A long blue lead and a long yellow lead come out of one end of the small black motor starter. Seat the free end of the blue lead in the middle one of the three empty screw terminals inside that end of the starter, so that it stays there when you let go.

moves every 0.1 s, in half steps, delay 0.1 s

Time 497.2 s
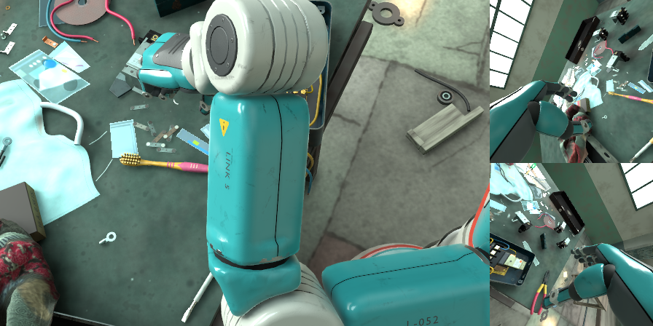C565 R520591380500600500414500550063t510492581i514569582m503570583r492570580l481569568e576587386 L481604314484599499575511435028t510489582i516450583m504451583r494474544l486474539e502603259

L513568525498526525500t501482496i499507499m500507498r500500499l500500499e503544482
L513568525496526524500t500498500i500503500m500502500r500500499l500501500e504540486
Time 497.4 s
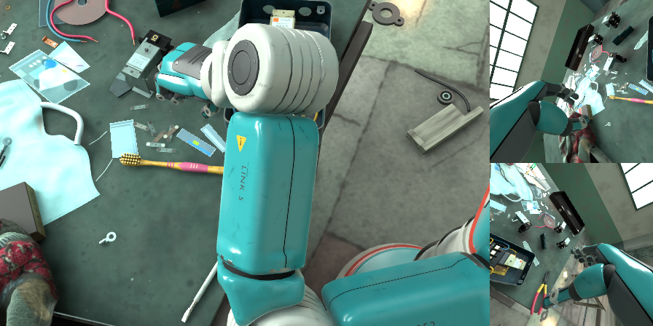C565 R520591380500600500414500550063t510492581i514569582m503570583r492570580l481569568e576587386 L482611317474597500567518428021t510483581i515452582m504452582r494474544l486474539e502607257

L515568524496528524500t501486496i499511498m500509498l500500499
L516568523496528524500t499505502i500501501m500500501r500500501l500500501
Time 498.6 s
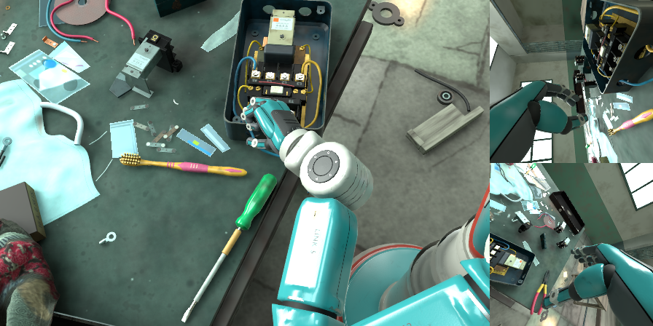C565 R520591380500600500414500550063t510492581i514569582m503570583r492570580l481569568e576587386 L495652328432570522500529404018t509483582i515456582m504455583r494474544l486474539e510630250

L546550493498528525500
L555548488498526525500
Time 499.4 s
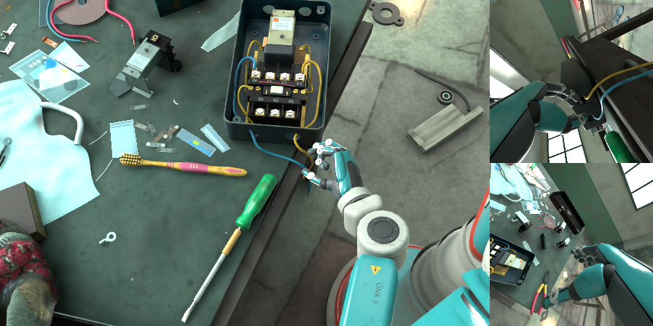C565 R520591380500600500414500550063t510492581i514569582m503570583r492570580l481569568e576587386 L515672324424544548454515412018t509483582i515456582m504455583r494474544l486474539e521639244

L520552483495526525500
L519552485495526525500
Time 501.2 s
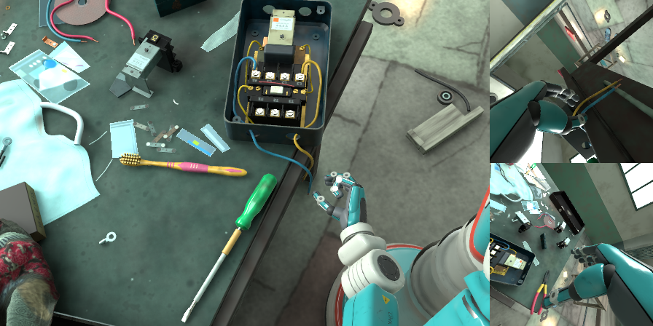C565 R520591380500600500414500550063t510492581i514569582m503570583r492570580l481569568e576587386 L518685323429531563434500425018t509483582i515456582m504455583r494474544l486474539e524642245

L485506520
L487504516
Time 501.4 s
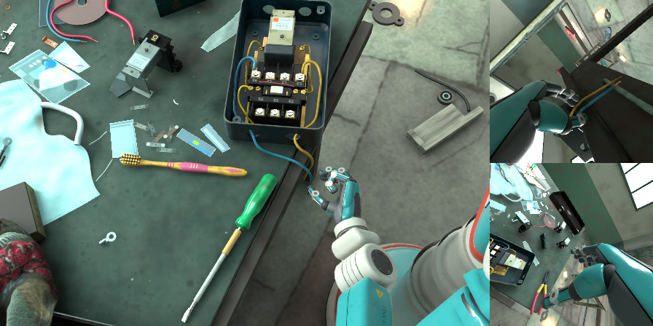C565 R520591380500600500414500550063t510492581i514569582m503570583r492570580l481569568e576587386 L516686325429530563433500425018t509483582i515456582m504455583r494474544l486474539e523643246

L490502510
hold
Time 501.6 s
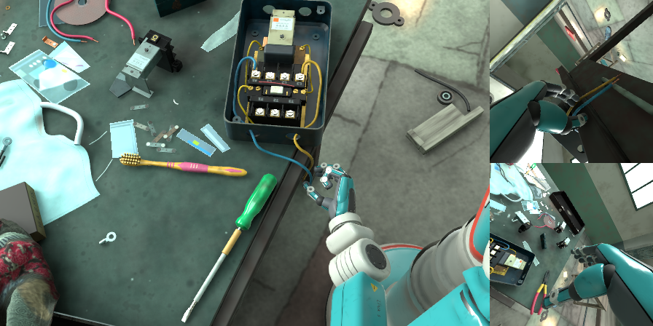C565 R520591380500600500414500550063t510492581i514569582m503570583r492570580l481569568e576587386 L514686326429530563434500425018t509483582i515456582m504455583r494474544l486474539e523644248

hold
hold
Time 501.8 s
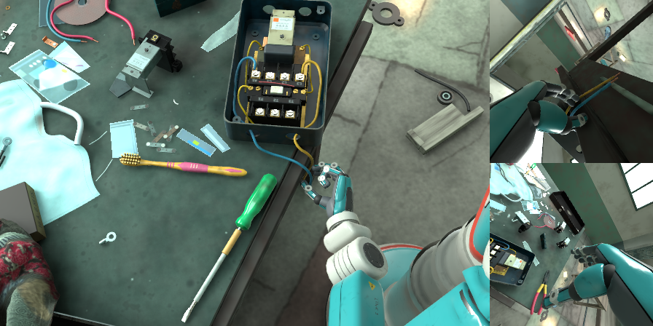C565 R520591380500600500414500550063t510492581i514569582m503570583r492570580l481569568e576587386 L514686326429530563434500425018t509483582i515456582m504455583r494474544l486474539e523644248

Lt501494500i500504500m500505500
hold
Lt500494500i500504500m500505500
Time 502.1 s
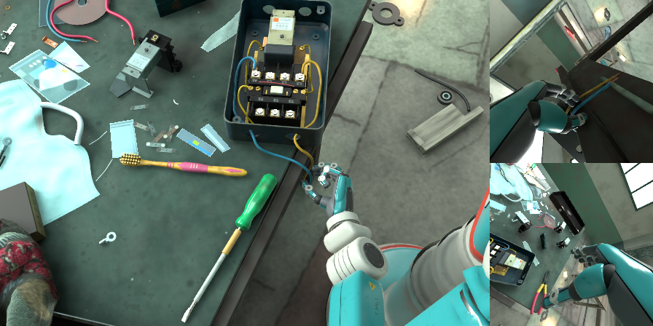C565 R520591380500600500414500550063t510492581i514569582m503570583r492570580l481569568e576587386 L514686326429530563434500425011t510479583i515458583m504458583r494474544l486474539e523644248

Lt500494500i500504500m500505500
Lt500494500i500504500m500505500
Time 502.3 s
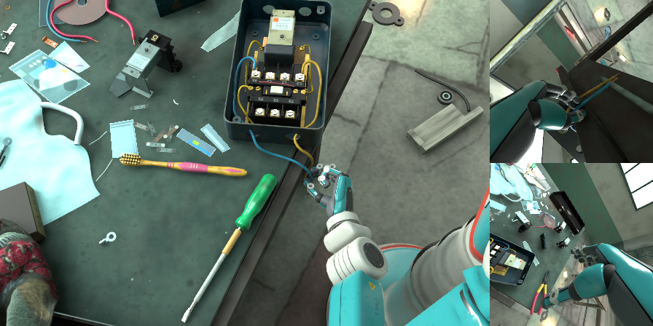C565 R520591380500600500414500550063t510492581i514569582m503570583r492570580l481569568e576587386 L514686326429530563434500425006t510476583i515460583m504461583r494474544l486474539e523644248

Lt500494500i500504500m500505500
Lt500493499i500504500m500506500
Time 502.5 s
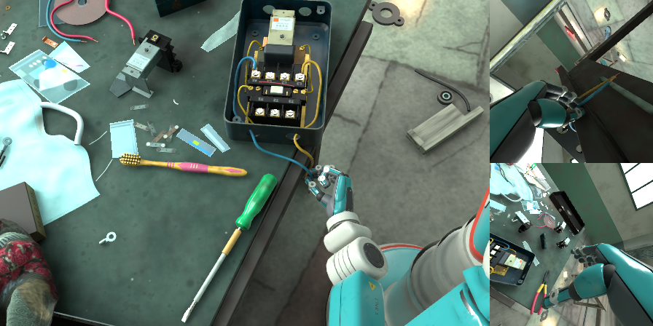C565 R520591380500600500414500550063t510492581i514569582m503570583r492570580l481569568e576587386 L514686326429530563434500425002t510474583i515462583m504463583r494474544l486474539e523644248

Lt500493499i500505500m500506500
Lt500493498i500506499m500507499
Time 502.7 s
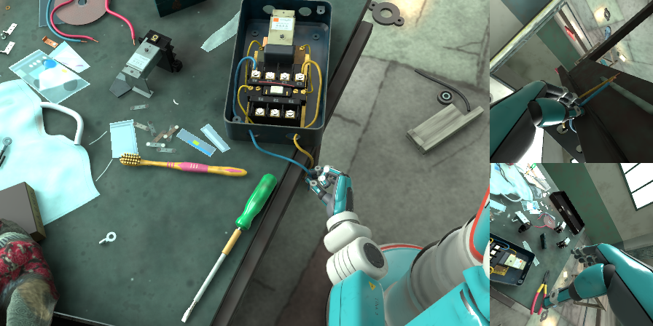C565 R520591380500600500414500550063t510492581i514569582m503570583r492570580l481569568e576587386 L514686326429530563434500425000t510473583i516463583m505464584r494474544l486474539e523644248

Lt500495499i500507499m499508499
Li500507498m499507498
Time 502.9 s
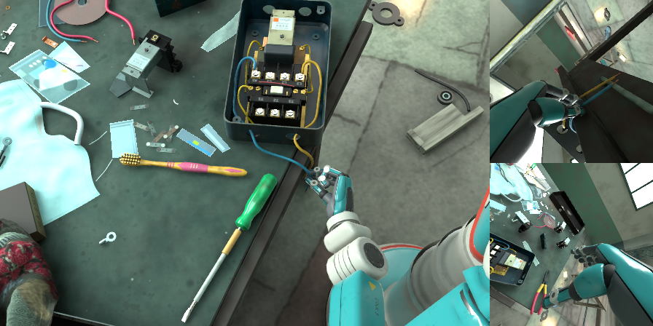C565 R520591380500600500414500550063t510492581i514569582m503570583r492570580l481569568e576587386 L514686326429530563434500425000t510474583i517465583m505466585r494474544l486474539e523644248

Li499506498
Lt500488497i498503499m499507496r500500499
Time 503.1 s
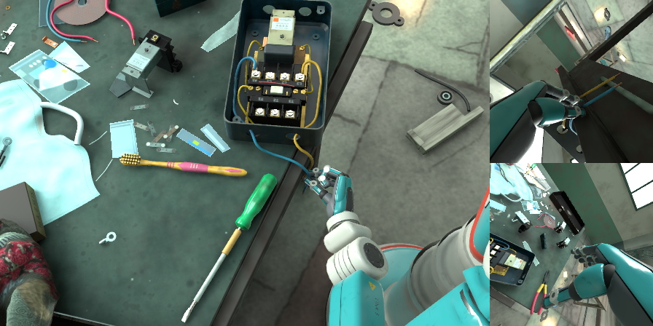C565 R520591380500600500414500550063t510492581i514569582m503570583r492570580l481569568e576587386 L514686326429530563434500425000t510476584i518467583m505467585r494474544l486474539e523644248

Li497503499l500500499
Lr500500498
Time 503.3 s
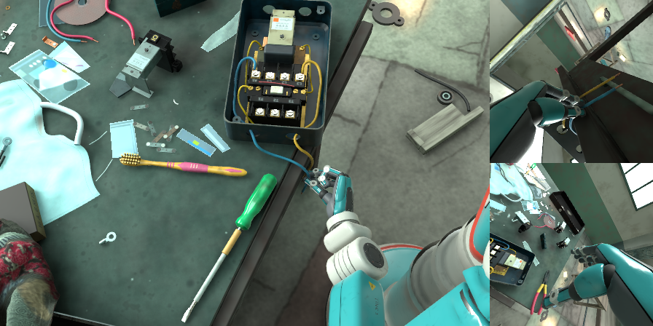C565 R520591380500600500414500550063t510492581i514569582m503570583r492570580l481569568e576587386 L514686326429530563434500425000t510475583i517466583m505468585r494474543l486474539e523644248

hold
hold
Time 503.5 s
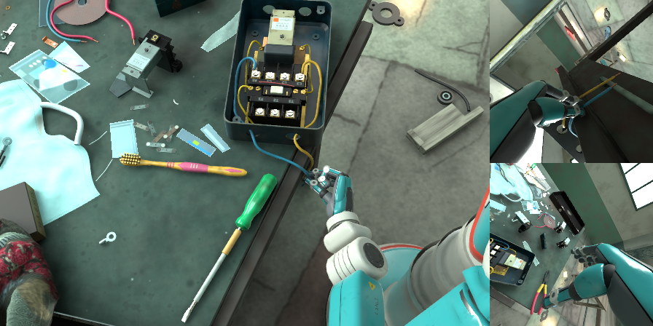C565 R520591380500600500414500550063t510492581i514569582m503570583r492570580l481569568e576587386 L514686326429530563434500425000t509475583i516466583m505468585r494474543l486474538e523644248

Lr500499499
L502498499500498500500l501500499
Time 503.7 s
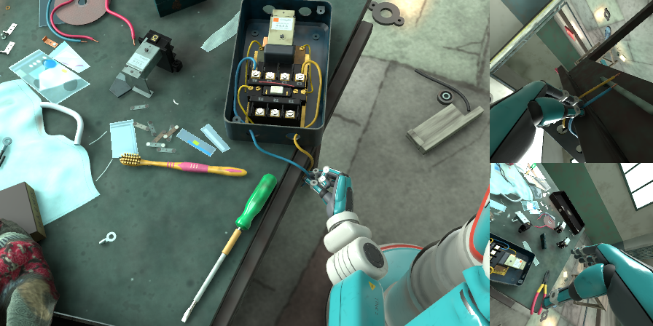C565 R520591380500600500414500550063t510492581i514569582m503570583r492570580l481569568e576587386 L514686326429530563434500425000t509475583i516466583m505468585r494474542l486474538e523644248

L505490496503492497500
L508482494506486492500
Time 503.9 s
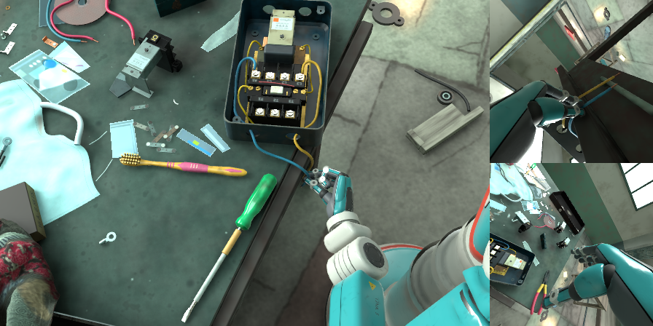C565 R520591380500600500414500550063t510492581i514569582m503570583r492570580l481569568e576587386 L514686326428531562435501424000t509475583i516466583m505468585r494473541l486474537e523644247

L511472491511480488500e507498489
L513464487514474486500e508498488
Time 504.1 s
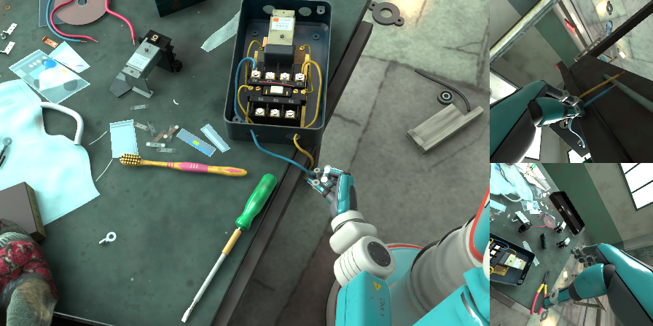C565 R520591380500600500414500550063t510492581i514569582m503570583r492570580l481569568e576587386 L515683325425532558441507420000t509475583i516466583m505468585r494473541l486474537e524644246

L514460483516470482500
L514460483516470482500
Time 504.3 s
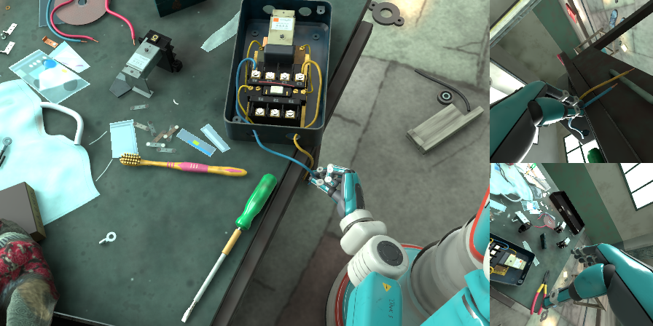C565 R520591380500600500414500550063t510492581i514569582m503570583r492570580l481569568e576587386 L517679323421534551451516414000t509475583i516466583m505468585r494473541l486474537e526644244

L510460484514470483500
L504460486514470483500
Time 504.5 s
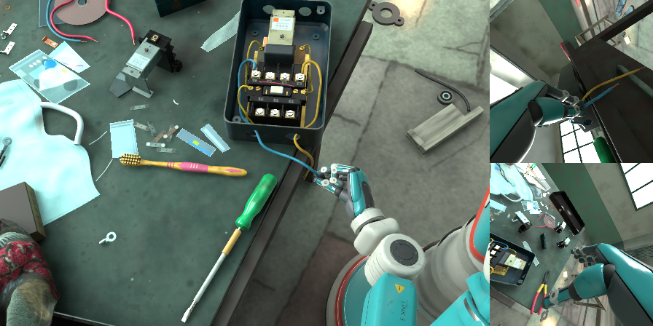C565 R520591380500600500414500550063t510492581i514569582m503570583r492570580l481569568e576587386 L517675322418536544462523410000t509475583i516466583m505468585r494473541l486474537e527644242

L496462493516470484500
L487462497516468484500
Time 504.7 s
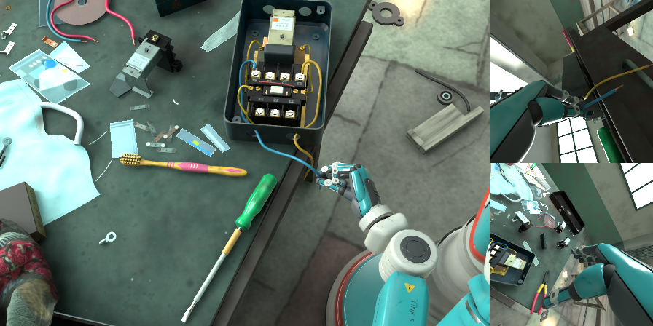C565 R520591380500600500414500550063t510492581i514569582m503570583r492570580l481569568e576587386 L517671321416539537474530408000t509474583i516467583m505467585r494473541l486474537e529644242

L483466501516468482500
L478470502516470482500
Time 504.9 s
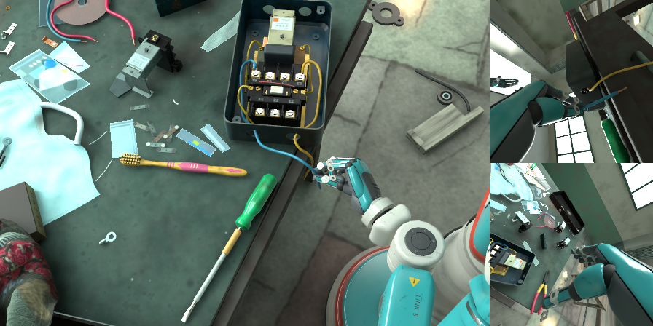C565 R520591380500600500414500550063t510492581i514569582m503570583r492570580l481569568e576587386 L515668320415542531484535408000t509474583i516468583m505467585r494473541l486474537e529645242

L475476505516470484500
L473480504516470484500
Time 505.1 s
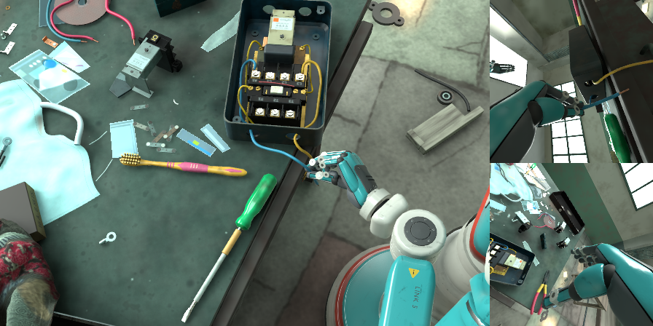C565 R520591380500600500414500550063t510492581i514569582m503570583r492570580l481569568e576587386 L512665321415547522500542409000t509474583i515468583m505466585r494473541l486474537e530647245

L473482504514470483500
L473482502514470483500
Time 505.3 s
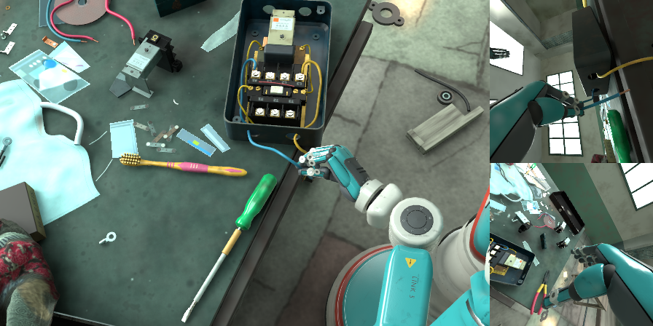C565 R520591380500600500414500550063t510492581i514569582m503570583r492570580l481569568e576587386 L510664321415551517510546412000t509474583i515468583m505466585r494473541l486474537e530648246

L472480500514470483500e494512528
L472478497514470483500e492510528
